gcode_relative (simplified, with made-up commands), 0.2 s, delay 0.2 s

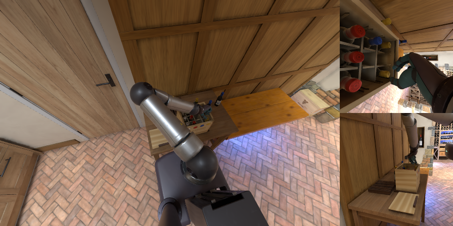R 396 -264 229, -36 -45 -82, 78 -62 0, 24, tips 16 27 124, 24 66 126, 7 67 126, -10 41 66, -22 39 59. Base. Camera 11 136 991, 53 -14 -84, -26 -97 0

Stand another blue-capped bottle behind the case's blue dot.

G91 G1 X29.0 Y-24.4 Z18.8 A3.3 B-2.5 C-2.0 S46.4
